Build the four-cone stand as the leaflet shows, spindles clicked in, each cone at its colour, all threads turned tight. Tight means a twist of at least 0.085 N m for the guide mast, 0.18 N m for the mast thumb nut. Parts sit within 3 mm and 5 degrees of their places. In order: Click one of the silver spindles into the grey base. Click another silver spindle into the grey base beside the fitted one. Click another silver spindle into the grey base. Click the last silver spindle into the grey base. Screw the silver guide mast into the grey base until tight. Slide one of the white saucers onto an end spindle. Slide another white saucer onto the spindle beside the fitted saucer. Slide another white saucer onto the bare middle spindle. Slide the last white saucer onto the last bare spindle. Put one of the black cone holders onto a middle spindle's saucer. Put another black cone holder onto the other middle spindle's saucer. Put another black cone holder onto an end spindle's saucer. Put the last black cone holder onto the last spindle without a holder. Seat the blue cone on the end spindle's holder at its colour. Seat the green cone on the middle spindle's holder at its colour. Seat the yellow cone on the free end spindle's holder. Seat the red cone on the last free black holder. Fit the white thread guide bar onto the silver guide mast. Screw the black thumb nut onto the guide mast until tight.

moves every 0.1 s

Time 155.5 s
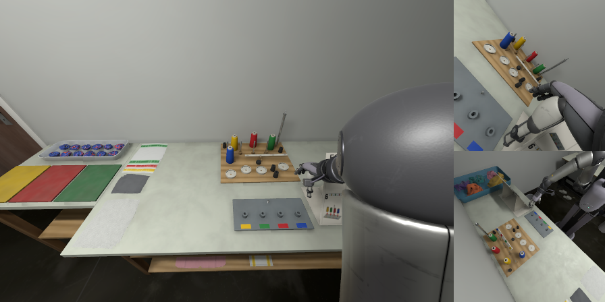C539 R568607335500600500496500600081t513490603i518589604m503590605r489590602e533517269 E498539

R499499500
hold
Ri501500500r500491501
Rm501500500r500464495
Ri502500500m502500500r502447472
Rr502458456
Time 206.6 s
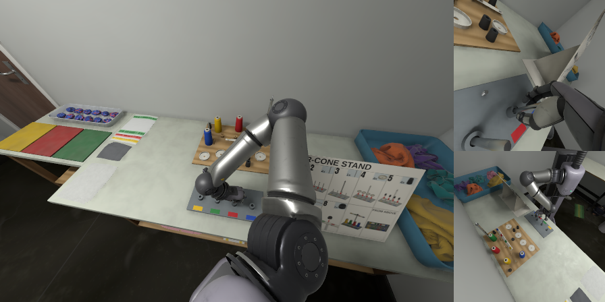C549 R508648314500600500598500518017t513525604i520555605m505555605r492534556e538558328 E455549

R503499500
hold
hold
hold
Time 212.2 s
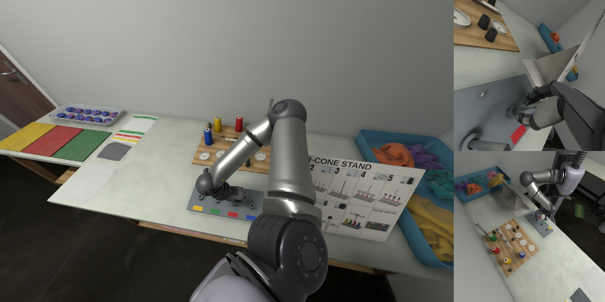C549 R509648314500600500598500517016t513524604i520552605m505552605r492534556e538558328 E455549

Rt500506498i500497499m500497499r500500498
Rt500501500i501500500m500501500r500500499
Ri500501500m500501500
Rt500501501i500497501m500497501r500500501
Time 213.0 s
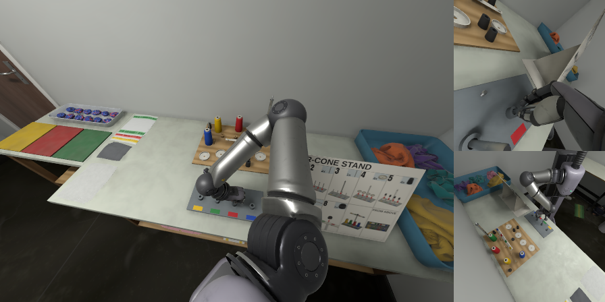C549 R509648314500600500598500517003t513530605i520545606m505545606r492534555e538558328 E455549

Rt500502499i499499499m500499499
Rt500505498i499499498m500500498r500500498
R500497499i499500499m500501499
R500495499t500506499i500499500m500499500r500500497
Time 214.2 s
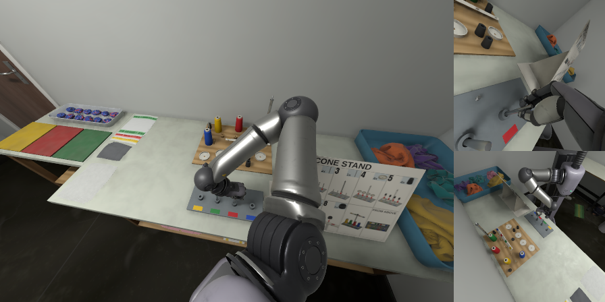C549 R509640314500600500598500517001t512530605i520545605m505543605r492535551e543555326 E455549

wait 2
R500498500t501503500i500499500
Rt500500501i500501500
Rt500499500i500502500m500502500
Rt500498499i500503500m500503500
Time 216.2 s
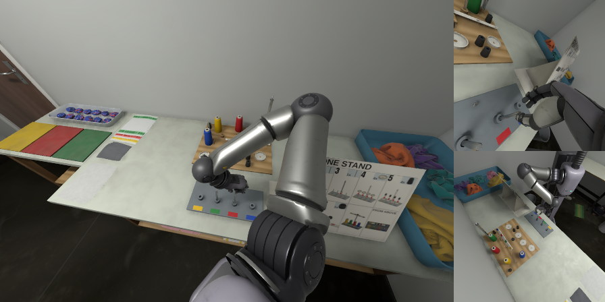C549 R508628317500600500598500521019t513523604i520555605m506555606r492534555e549551323 E455549

R496471550500483499500
R495480559500480499500
R495487563500479499500
R495491564501478500500
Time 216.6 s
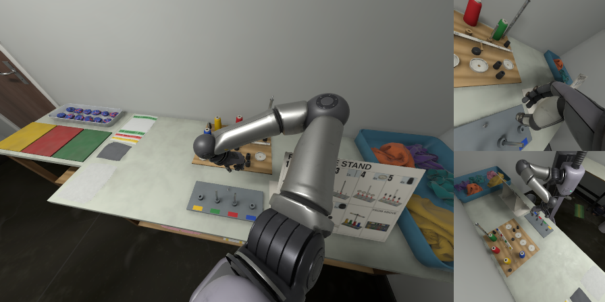C549 R507620336500600499591500541019t513523604i520555605m506555606r492534555e554550320 E455549

R494493564501478500500
R494494565501478500500e501507502
R494495565501478500500
R495496565501478500500
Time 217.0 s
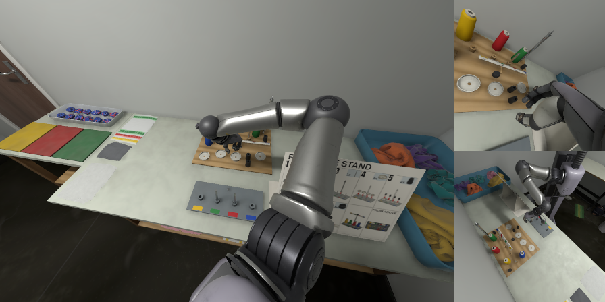C549 R505618358500600499577501563019t513523604i520555605m506555606r492534555e555551320 E455549

R495495565501477500500
R494494565501477500500
R494494565501477500500
R494495565502478500500
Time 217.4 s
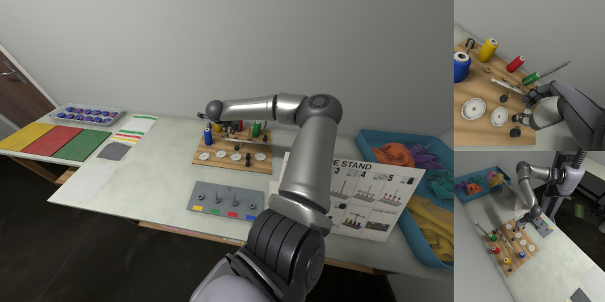C549 R504617381500600499558501581019t513523604i520555605m506555606r492534555e551551322 E455549

R494496566502478500500
R494497566501478501500
R493502564501478501500
R493508562501478501500
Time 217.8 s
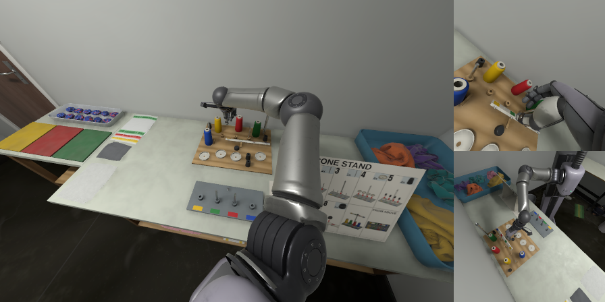C549 R502616404500600499535501594019t513523604i520555605m506555606r492534555e542552326 E455549

R494515552502481500500
R495520537502487500500
R497519520502492500500
R498512508
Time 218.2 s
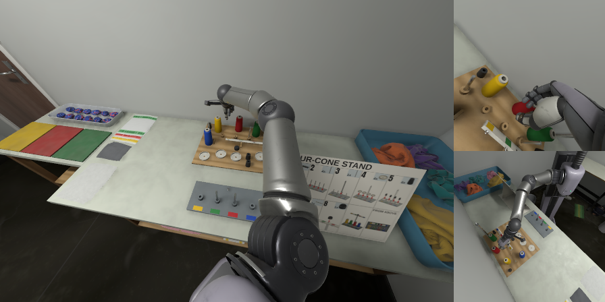C549 R501622418501600499518500598019t513523604i520555605m506555606r492534555e531560329 E455549

hold
hold
hold
B501501500
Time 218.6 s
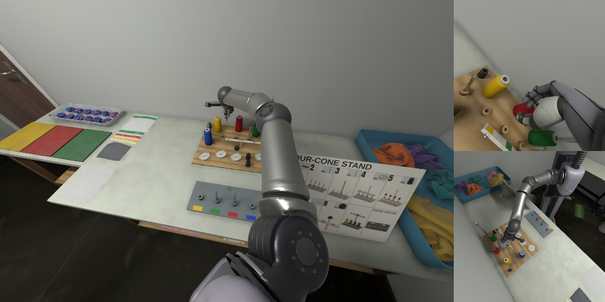C549 R500623419501600500517500599019t513523604i520555605m506555606r492534555e530561330 E455549

B508505500
B520513500
B532522500
B539527500
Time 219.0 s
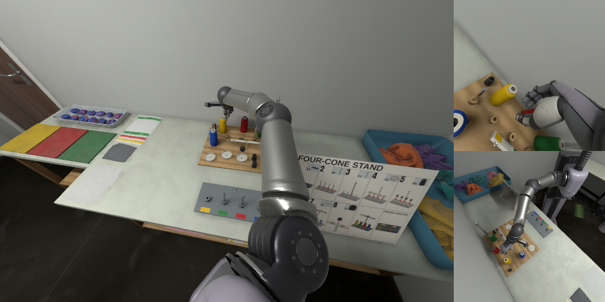C549 R500623419500600500517500599019t513523604i520555605m506555606r492534555e532561330 E455549

B540527500
B534523500
B522515500
B508506500
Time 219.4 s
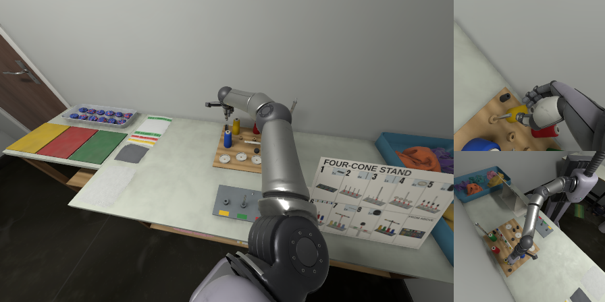C549 R502623419501600500517500599019t513523604i520555605m506555606r492534555e533561329 E455549

hold
R504498497500500501500
hold
hold
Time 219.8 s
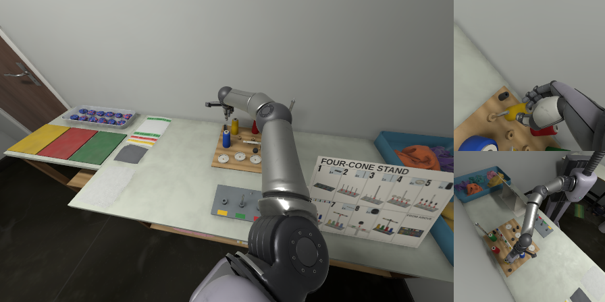C549 R500623419500600500517500599019t513523604i520555605m506555606r492534555e530562330 E455549

R497499499
hold
hold
hold
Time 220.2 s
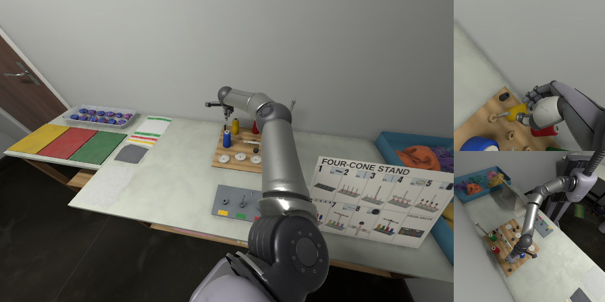C549 R500623419500600500517500599019t513523604i520555605m506555606r492534555e530561330 E455549

hold
R499506499
R500513498
R500517498
R500516498
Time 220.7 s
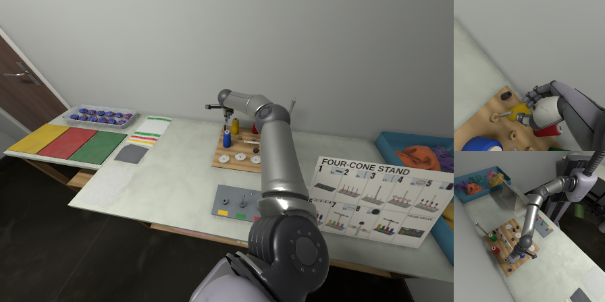C549 R500627419500600500517500599019t513523604i520555605m506555606r492534555e530563330 E455549

R500511498
hold
hold
hold
hold
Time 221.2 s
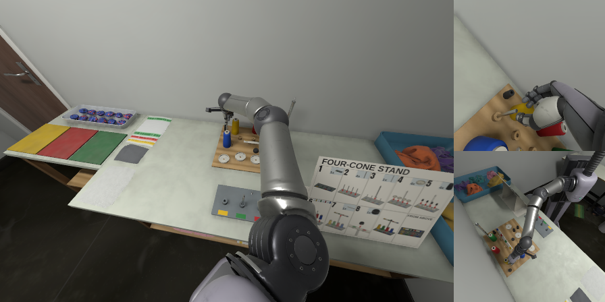C549 R500630419500600500517500599019t513523604i520555605m506555606r492534555e530564330 E455549

R499508500
R499518500
R499527500
R500531500
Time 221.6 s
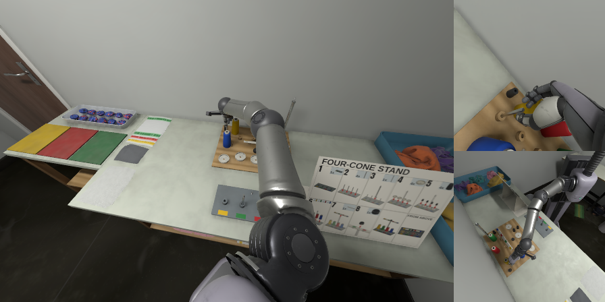C549 R500636419500600500517500599019t513523604i520555605m506555606r492534555e528567331 E455549

R501531500
R500529500
R499525499
R500520499
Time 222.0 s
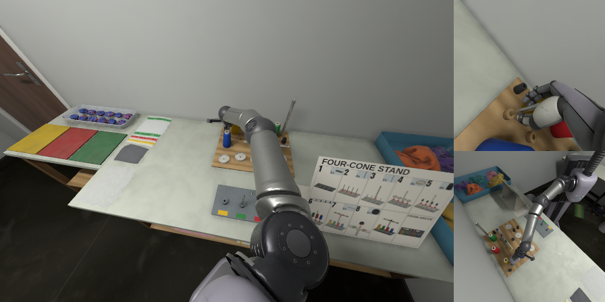C549 R500647419500600500517500599019t513523604i520555605m506555606r492534555e524574331 E455549

R500513499
hold
hold
R500499498t500504500i500496500m500495500
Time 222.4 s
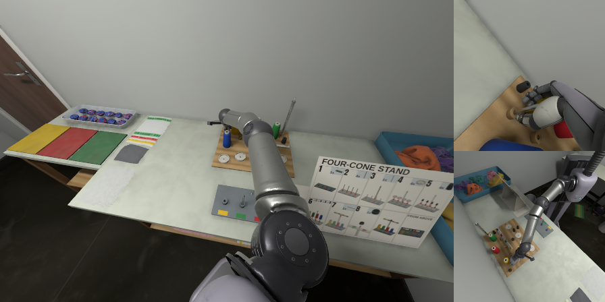C549 R500649420500600500517500599019t513524604i520555605m506555606r492534555e523577331 E455549

Rt500505500i500495500m500494500
Rt500505500i500495500m500494500
Rt500505500i500494500m500494500
Rt500505500i500495500m500494500
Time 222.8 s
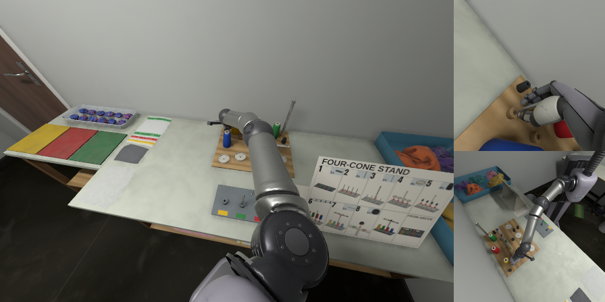C549 R500649419500600500517500599006t513530605i520548606m506547606r492534555e523576331 E455549

Rt500505500i500494500m500494500
Rt500501500i500495500m500498499
Rt500505498i499498499m499497498r500500499
Rr500500498
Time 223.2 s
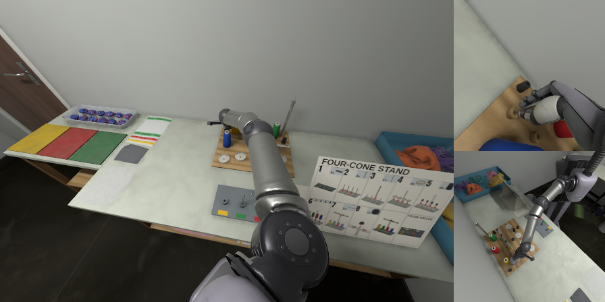C549 R500649419500600500517500599001t513531605i520544605m505545606r492534555e523576331 E455549

Rt500507498i499498499m500495498r500500497
hold
hold
Rr500501499
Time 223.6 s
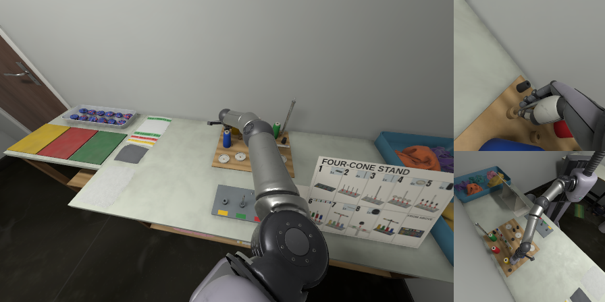C549 R500649419500600500517500599000t513531605i520544606m506544606r492534552e523576331 E455549

R500494499
R500487499
R500480499
R500477498
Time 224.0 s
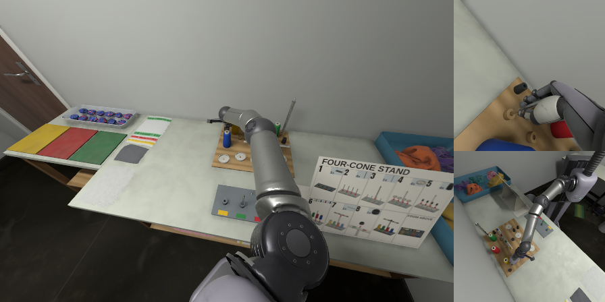C549 R500645419500600500517500599000t513531605i520544606m506544606r492535552e524574331 E455549

R500481498
hold
hold
hold
hold
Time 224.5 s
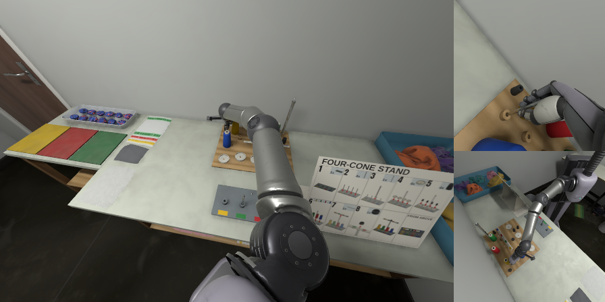C549 R500642419500600500517500599000t513532605i520544606m506544606r492535552e526571331 E455549

R500496499
R500489499e500492500
R500480499e500483500
R499472498e500474500
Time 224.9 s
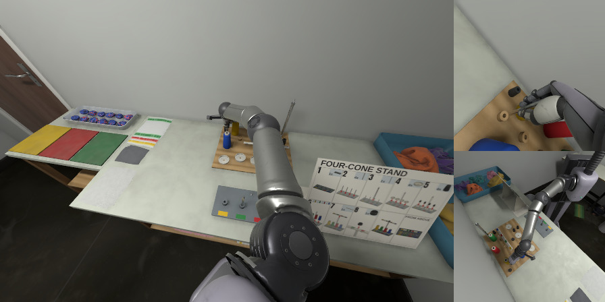C549 R500641420500600500517500599000t513532605i520544606m506544606r492535552e526572331 E455549

R500469498e500471500
R500469498e500471500
R500473498t498506498i500499499r500500499e501476501
R500481498e498480501
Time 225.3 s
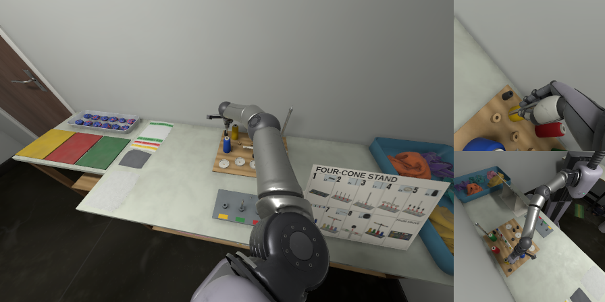C549 R500640419500600500517500599000t513532605i520544605m506544606r492535551e526571331 E455549

Re498489501
hold
R500498499
hold
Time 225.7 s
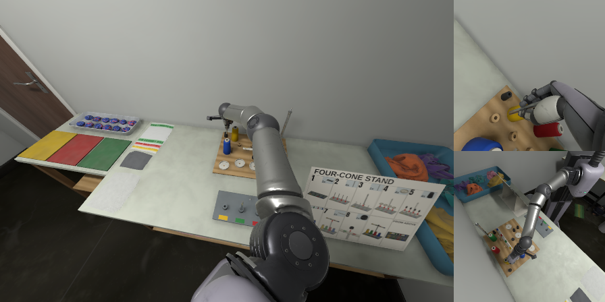C549 R500641419500600500517500599000t512532605i520545605m506544606r492535551e526571331 E455549

hold
hold
R497486493
R494475486500499501500
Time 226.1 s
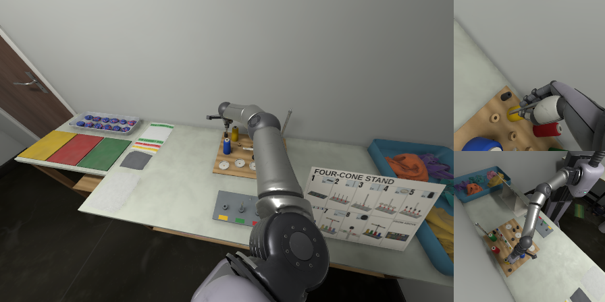C549 R500639418500600500517500599000t512532605i520545605m506544606r492535551e526570331 E455549

R486466471500498501500t500506498
R479466457500497500500
R472471446500497500500m499495498
R469478441500497500500i499498500
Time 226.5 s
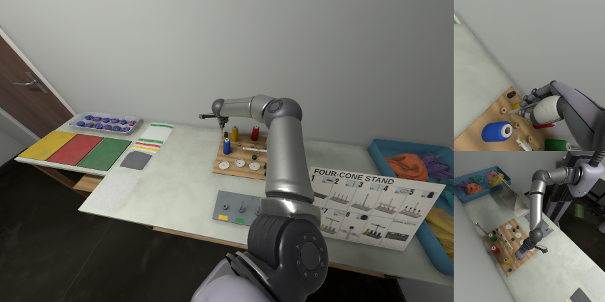C549 R492629405499600500514500599000t513532604i520545605m506544606r492535551e535557329 E455549

R467485438500497500500e516480492
R466489437i499497499e511484493
R466493437499498500500
R466497437499497500500
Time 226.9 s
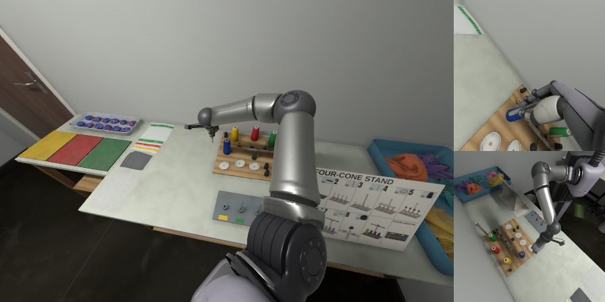C549 R481626383499600500511500599000t513532604i520544605m505544606r492535551e539551326 E455549

R466502437
R466506438500497500500
R466509438
R467513439500497500500m500497499
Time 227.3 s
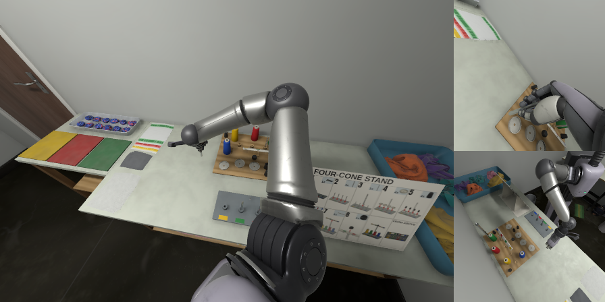C549 R469628362499600501508499600000t513532604i520544605m505544606r492535551e534547325 E455549

R468517439
R468520440499498500500e459501501
R468524441499498500500e455507501
R469527443499497500500e451510499
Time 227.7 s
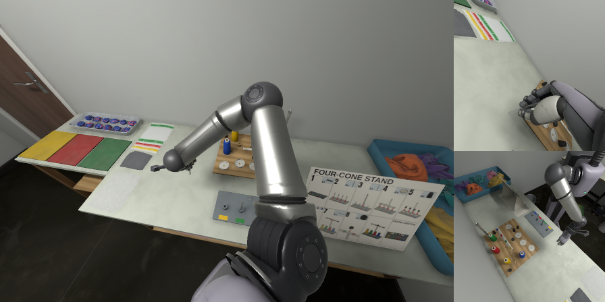C549 R458636342500600500505500600000t513532604i520544605m506544606r492535551e520546326 E455549

R470531446500497500500e447514496
R473535450500497500500e447519494
R480535462500497500500
R487531475
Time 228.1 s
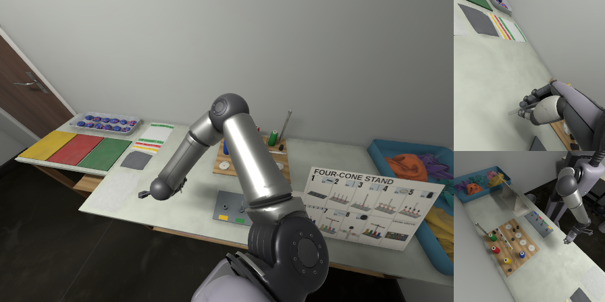C549 R450648326500600501502499600000t513532604i520544605m506544606r492535551e502552324 E455549

R494520487
hold
R500502498500499500500
R500499499
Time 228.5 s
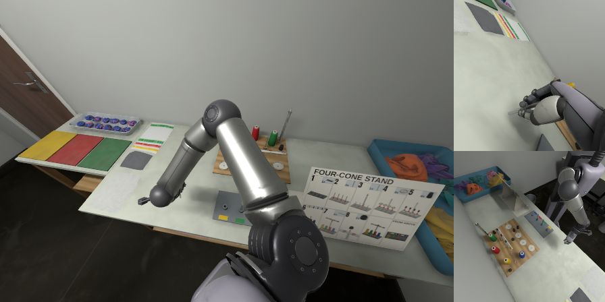C549 R449652324500600500501500600000t513532604i520544605m506544606r492535551e498555323 E455549

hold
hold
B497498500
B489492500
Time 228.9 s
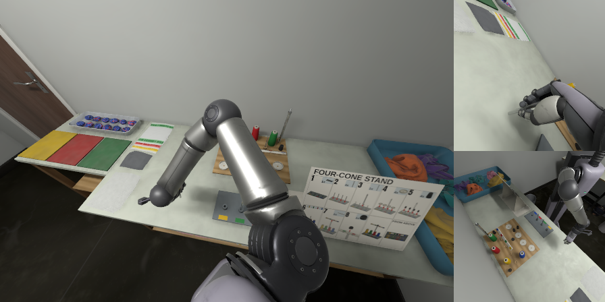C549 R449652324500600500500500600000t513532604i520544605m506544606r492535551e498555323 E455549

B477484501
R504498498500500501500 B466477501
B458471501
B453468501
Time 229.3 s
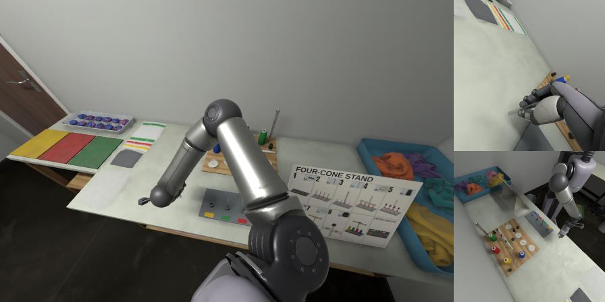C549 R449651324500600500500500600000t513532604i520544605m506544606r492535551e495555324 E455549

B451467501
B453468501
B458471501
B466477501
